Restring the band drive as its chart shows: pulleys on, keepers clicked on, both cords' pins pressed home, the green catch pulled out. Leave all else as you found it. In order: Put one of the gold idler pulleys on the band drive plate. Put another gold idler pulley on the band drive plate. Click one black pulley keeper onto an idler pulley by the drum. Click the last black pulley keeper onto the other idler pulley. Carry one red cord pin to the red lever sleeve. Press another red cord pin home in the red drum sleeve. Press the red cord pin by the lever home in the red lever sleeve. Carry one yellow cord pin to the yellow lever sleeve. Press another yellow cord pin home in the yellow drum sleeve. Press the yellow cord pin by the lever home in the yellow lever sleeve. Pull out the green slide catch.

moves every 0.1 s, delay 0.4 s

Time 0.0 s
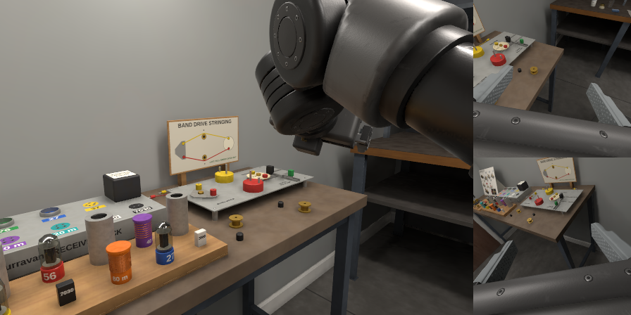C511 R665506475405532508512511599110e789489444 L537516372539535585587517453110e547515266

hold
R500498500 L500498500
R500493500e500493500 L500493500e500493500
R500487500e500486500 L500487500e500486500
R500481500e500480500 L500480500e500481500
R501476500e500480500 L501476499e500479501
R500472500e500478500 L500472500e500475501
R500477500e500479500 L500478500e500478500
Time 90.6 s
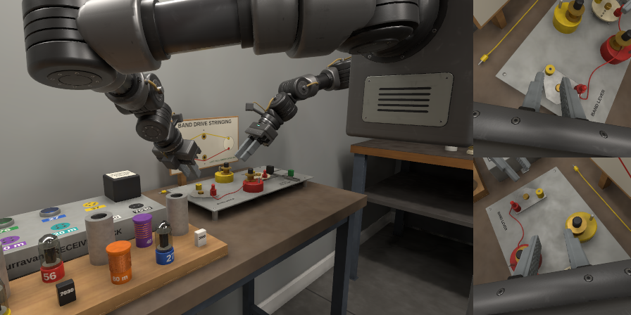C511 R502548478435571474463500593035e599481526 L467554451528575560591499458025e448482349

R513509554500517500500 L471514524497499502500
R512510550500516500500 L474514521497499502500
R510508539500513500500 L480511516497499502500
R506504526500509501500 L487507510
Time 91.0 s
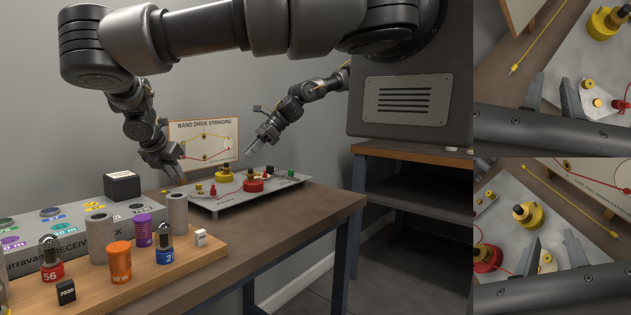C511 R507551501430571492489500599035e611482530 L453559462526579556591499459025e449482365

R503502513 L493503504
hold
R500499499
hold
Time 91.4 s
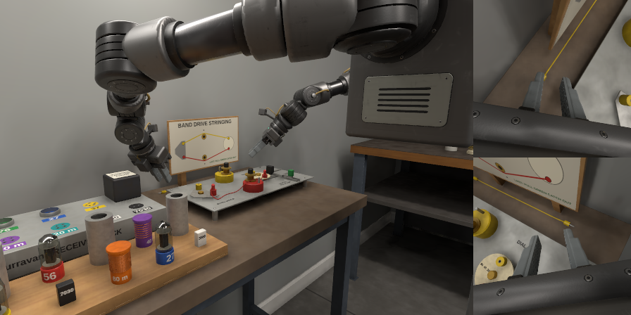C511 R513555522430571508512500599035e619484531 L442564471524582552591499459025e453484382

L501501501
L502508504
R500500500 L503515506
L503518506
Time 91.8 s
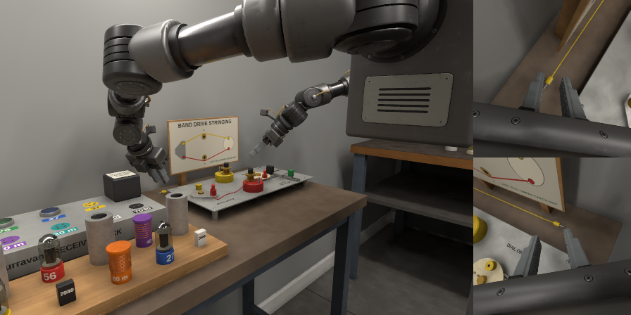C511 R513555526430570511516500599035e620485532 L440565472523582552592500460025e454484384

L502518504
L501514502
L500509501
hold
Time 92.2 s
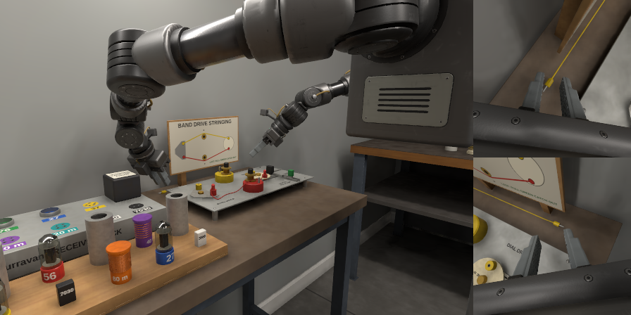C511 R514555526430570511516500599035e620485532 L441568474523582552592500460025e456487387

hold
L500500500500500500475
hold
hold
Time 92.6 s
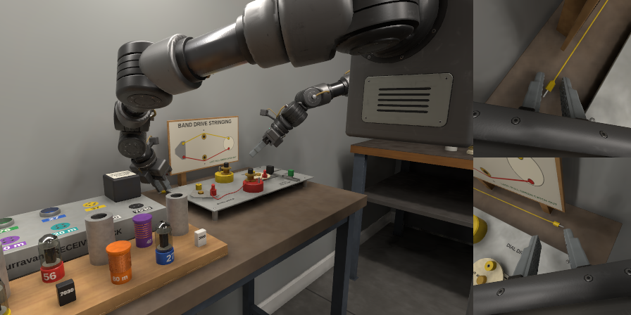C511 R513555526430570511516500599035e620485532 L442574475523582552592500460025e458491390

hold
hold
hold
hold
hold
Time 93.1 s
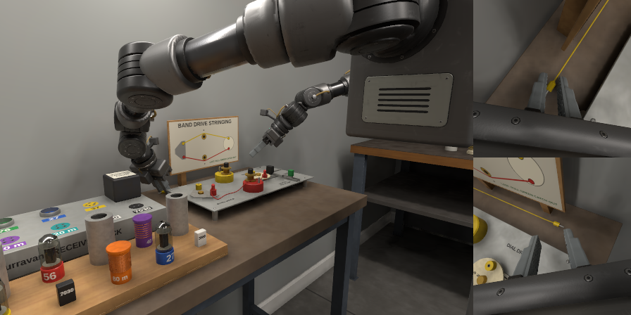C511 R513555526430570511516500599035e620485532 L442574475523582552592500460009e458491390

L502491497
L506480494
L512467494
L520460497501500499500
L527457503502499499500
L533459509503499499500
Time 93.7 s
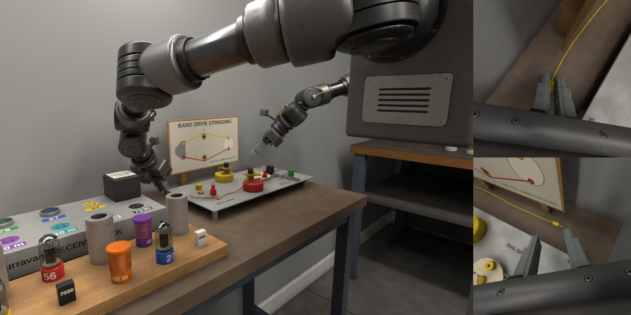C511 R513555526430570511516500599035e620485532 L442573475523582552592500460008e457490388

L536462513503499498500
L536464516503499498500e499483502
L536465518503499498500
L537465520504499498500
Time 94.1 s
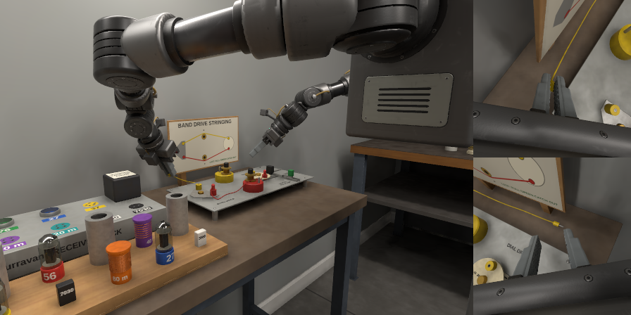C511 R513555526430570511516500599035e620485532 L448560473523582553592500460008e452481379

L535465521504499499500
L534465522503499499500
L533465524503499499500
L533466525503499498500
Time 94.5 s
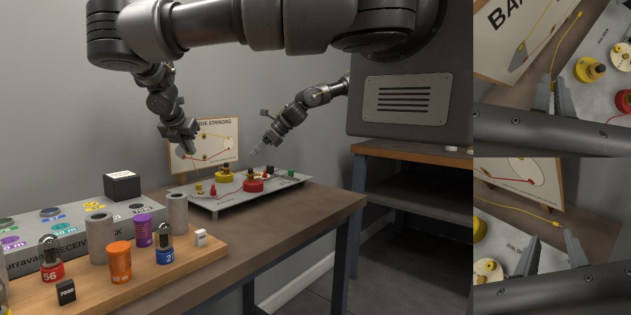C511 R513555526430570511516500599035e620485531 L463543479523579557593500462008e452474379

L533467527503499498500
L533470530503499499500
L532474532
L533476535502499500500
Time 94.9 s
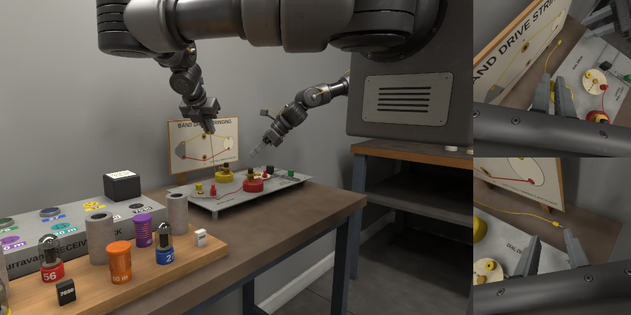C511 R513555526430570511516500599035e620485531 L478528488524575561593500464008e454469386

L532477536
L530477535
L524473528501500499500
L518468520
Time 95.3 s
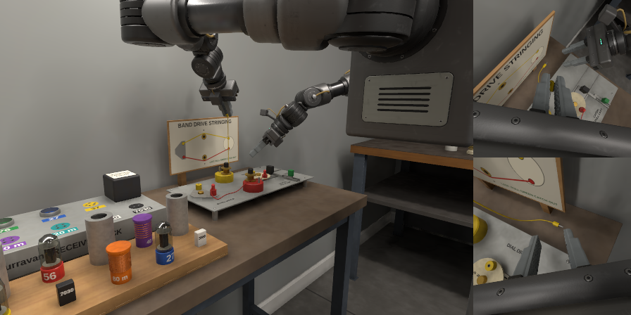C511 R513555526430570511516500599035e620485531 L494514502524572565594500465009e460463398

L511464512
L506463508
L500462509
L494466512
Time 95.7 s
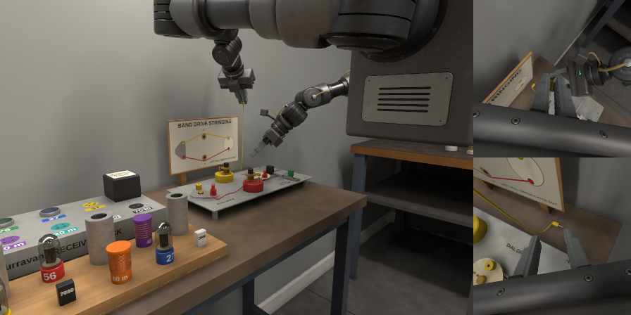C511 R514555526430570511516500599035e620485531 L507503517524571566594500466009e471456412

L491475513
L489485512
L493493508
L497497503
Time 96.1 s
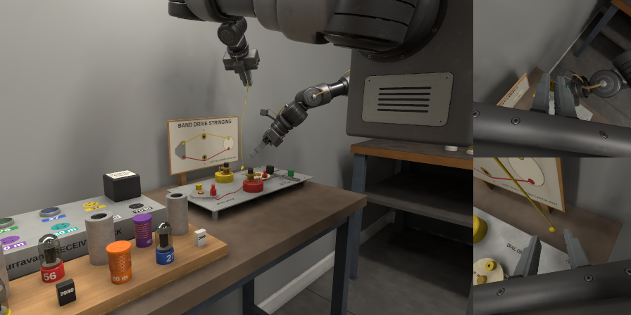C511 R513555526430570511516500599035e620485531 L510488522524571566594499466009e478446416

hold
hold
L500500499
hold
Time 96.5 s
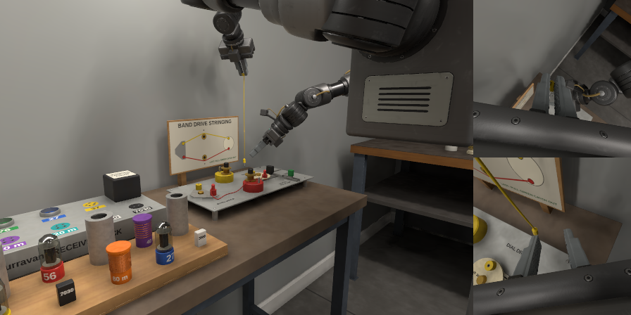C511 R513555526430570511516500599035e620485531 L506480527525571566594499466009e484441419

hold
hold
hold
hold
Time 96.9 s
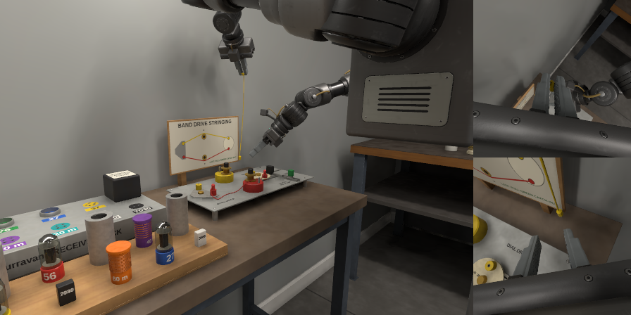C511 R513555526430570511516500599035e620485531 L506480526524571566594499466009e484441419

hold
hold
hold
hold
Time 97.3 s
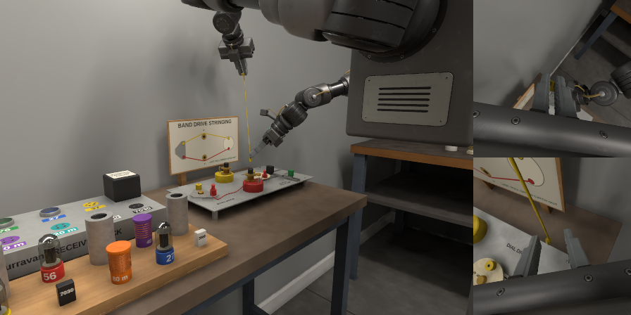C511 R513555526430570511516500599035e620485531 L506480526524571566594499466009e484441419

hold
hold
hold
hold
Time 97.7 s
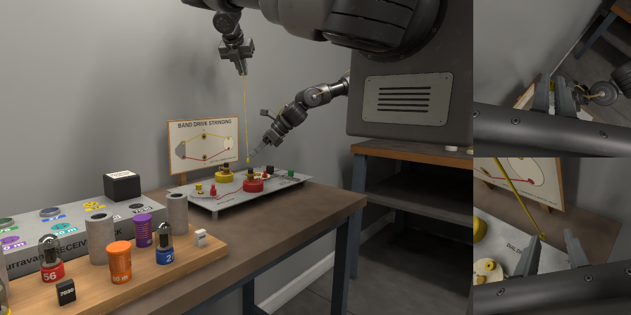C511 R513555526430570511516500599035e620485531 L506480526524571566594499466009e484441419

hold
hold
hold
hold
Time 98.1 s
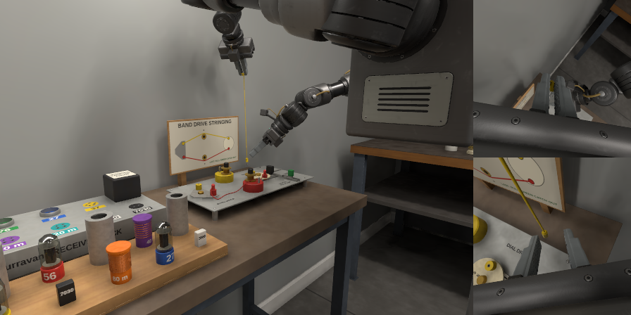C511 R513555526430570511516500599035e620485531 L506480526524571566594499466009e484441419

hold
hold
hold
R499501500
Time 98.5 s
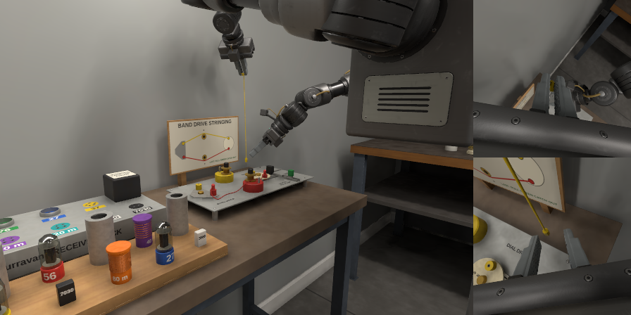C511 R513555526430570511516500599035e620485531 L506480526524571566594499466009e484441419

R493505499
R486509497
R483509498
R484506500
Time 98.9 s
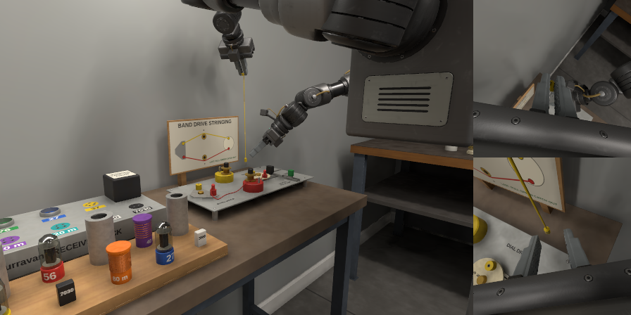C511 R513555526430570511516500599035e620485531 L506480526524571566594499466009e484441419

R491503500e487499497
R497501499e494497499
Re499499500
R501499500500501500465
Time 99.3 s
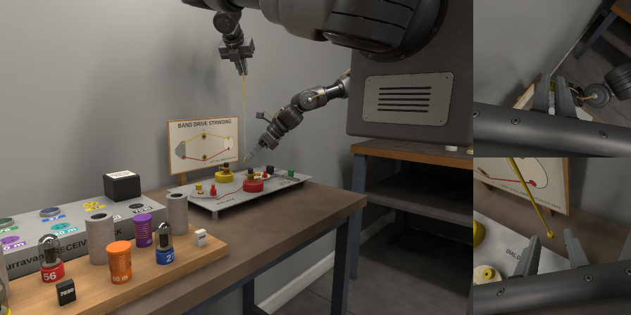C511 R510558525430571511516500599035e615487530 L506480526524571566594500466009e484441419

hold
hold
hold
R500500500
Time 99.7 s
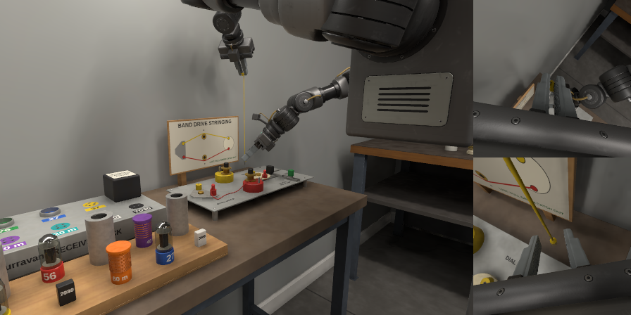C511 R506559525430570511516500599035e612487529 L506480526524571566594499466009e484441419

hold
hold
hold
R503495500500499500500 L495503491
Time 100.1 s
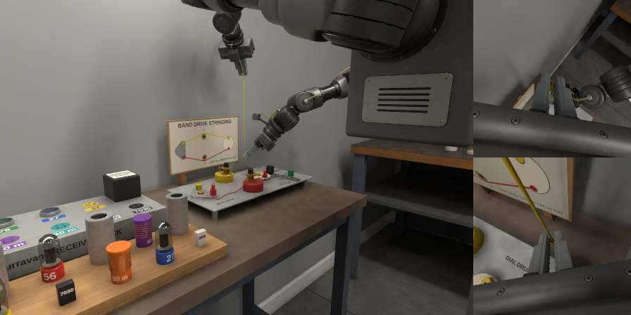C511 R506559525430571512517500599009e613487529 L506480526524571566594499466009e484441419

R507490500500498500500 L489506481
R511483499500497500500 L481510468
R513479498500496500500 L476514459500500500500
R513475497500496500500 L474517455
R513472496500495499500 L474519455
R511469495500495499500 L474522456
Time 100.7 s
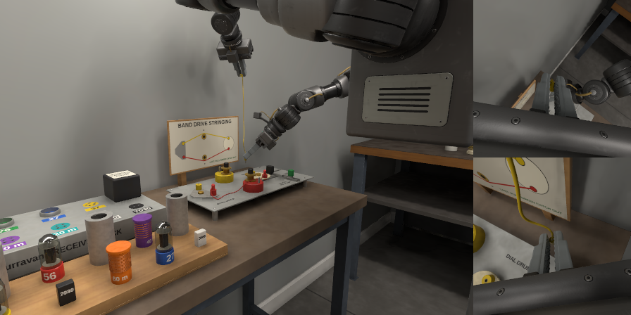C511 R508557526430570511515500599009e614485530 L504481523524571566594500466009e480442416

R508467493500495500500 L475524458e474514457
R505464490500495500500 L475527460e478516459
R502460487500494500500 L475530461
R498456484500494500500 L476533463
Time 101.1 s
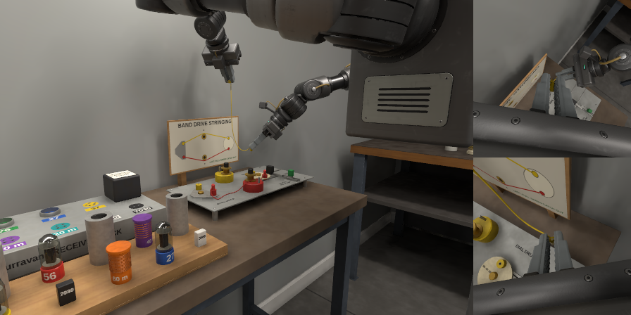C511 R513547524430571506509500600009e621479532 L493488505524571567594500466009e463449399

R493453481500494500500 L476536465
R488453479500494499500e486467495 L479536470
R484453477500494500500e483466493 L481536474
R480455475500494500500 L485534479
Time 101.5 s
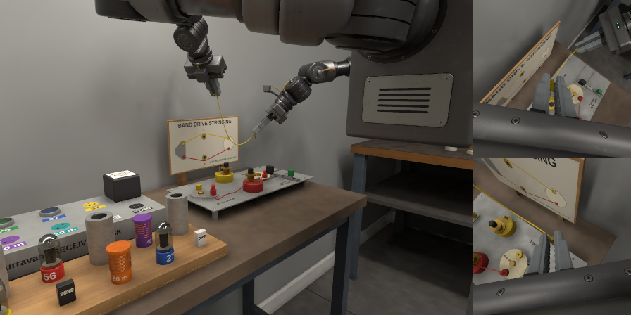C511 R516531520429571501501500600009e625469533 L482500487524571567594500466009e453456381

R477456474500494500500 L487533484
R473458473500494500500 L490531489
R472462472500495500500 L493529493
R471465472500495500500 L495526496
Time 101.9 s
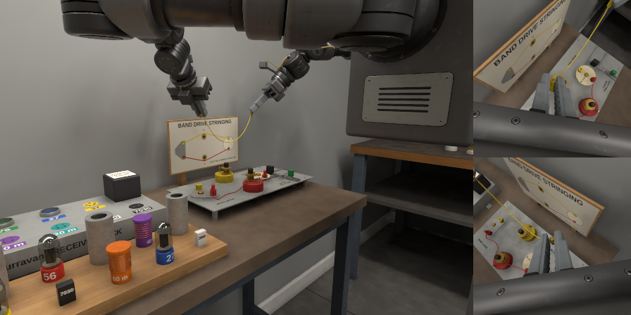C511 R511511512429571495492500600009e620456531 L473515474524571566594500466009e448466366

R472469473500496500500 L498522499
R473473473500496500500 L501519501
R473477473500496501500 L504516503
R473479473500497501500 L505514505
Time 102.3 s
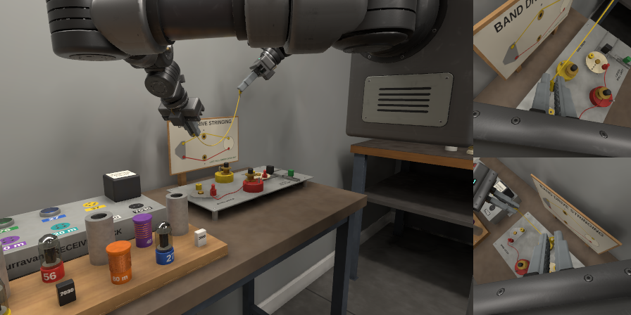C511 R500493500430571489484500599009e608444526 L468529469524571566594500466009e448474361

R472480473500497500500 L506513507
R471482473500497500500 L507511507
R472483473500497501500 L508510507
R477487477500498501500 L507509506
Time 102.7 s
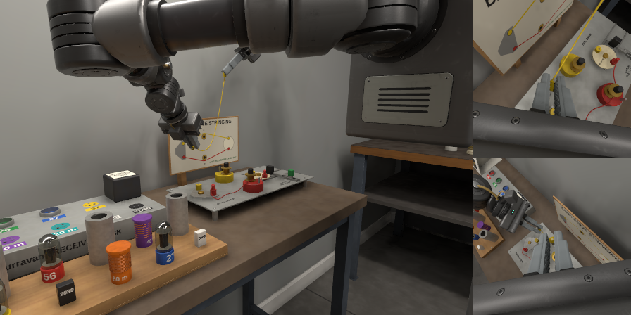C511 R488481488431571484478500597009e595437517 L468537469524571566594500466009e448479361

R484490483500498500500 L505506505
R492494492 L503502504
R498498498 L501500501500500500515
L501500500
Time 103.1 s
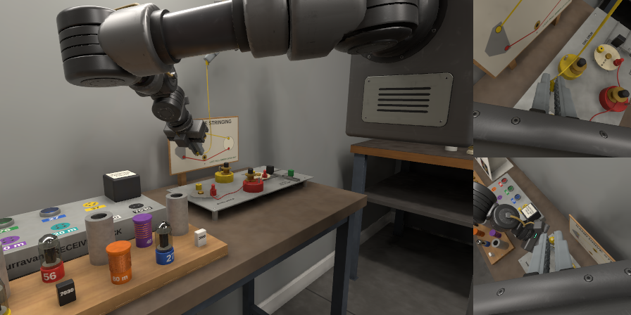C511 R475473477432571481473500596009e582432507 L471543472524571566594500466009e449483365

hold
hold
L500500500
L500503500
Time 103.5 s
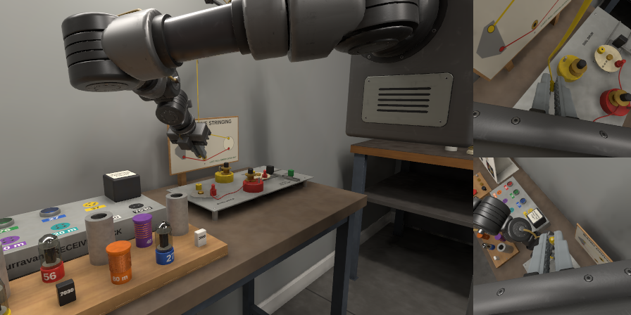C511 R471470472432571480471500596009e578430501 L472544473524571566594500466009e449484366

L501506501
L501508502
L501507501
L500504500
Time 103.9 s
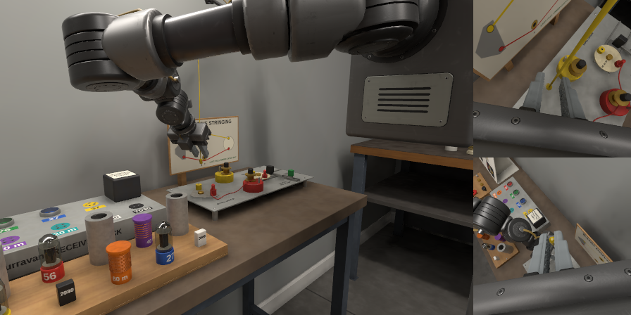C511 R471470472432571480471500596009e578430502 L472545473524571566594500466024e449484366

L500501500
hold
hold
hold
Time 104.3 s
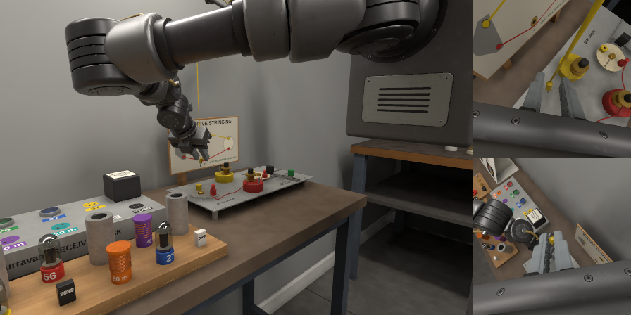C511 R471470472432571480472500596009e578430502 L473547474524571566594500466024e450486367

hold
hold
hold
hold
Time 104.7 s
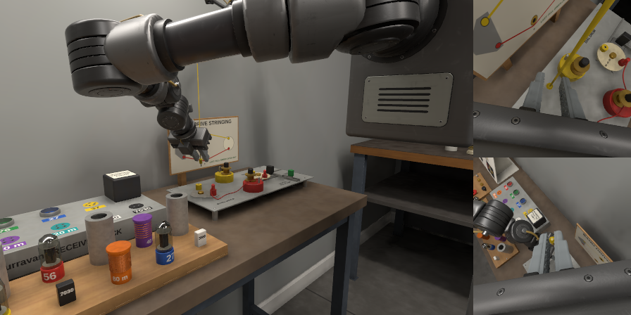C511 R471470472432571480472500596009e578430502 L473548474524571566594500466024e450486367

hold
hold
L500500500
hold
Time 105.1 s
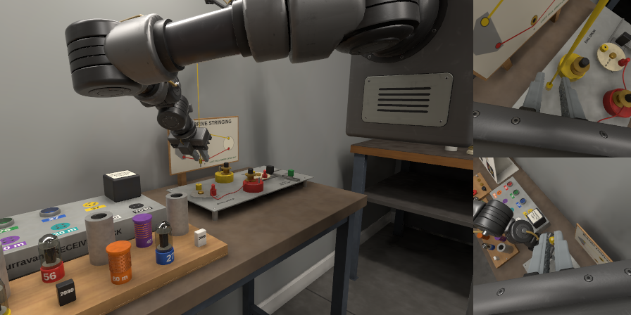C511 R471470472432571480472500596009e578430502 L473548474524571566594500466024e450486367

hold
hold
hold
hold
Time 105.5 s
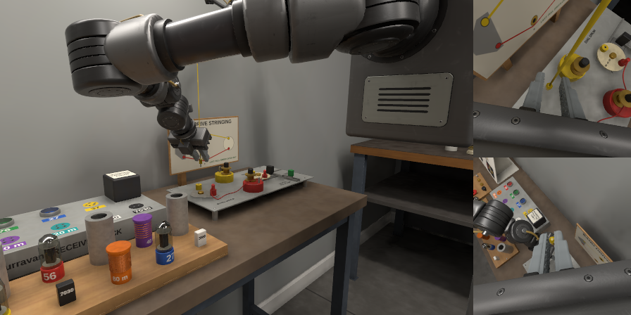C511 R471470472432571480472500596009e578430502 L473548474524571566594500466024e450486367

hold
hold
hold
hold
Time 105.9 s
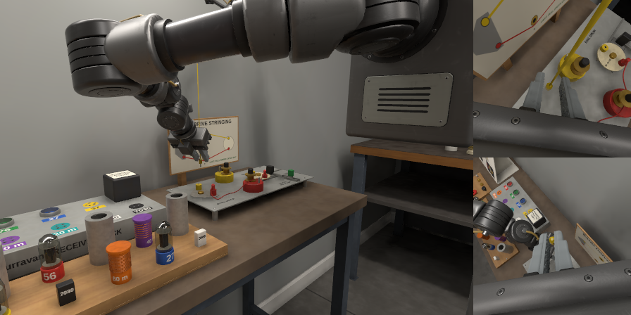C511 R471470472432571480472500596009e578430502 L473548474524571566594500466024e450486367

hold
hold
hold
hold
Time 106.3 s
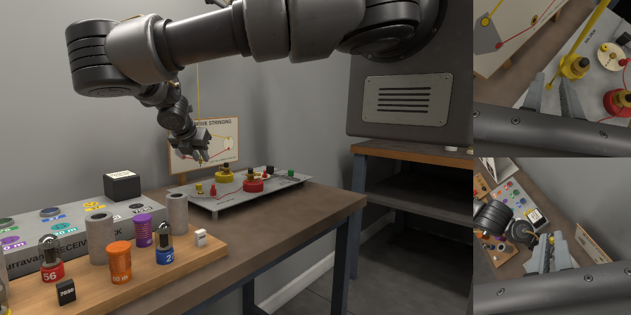C511 R471470472432571480472500596009e578430502 L473548474524571566594500466024e450486367

hold
L499500499
L497500498500500500476
hold
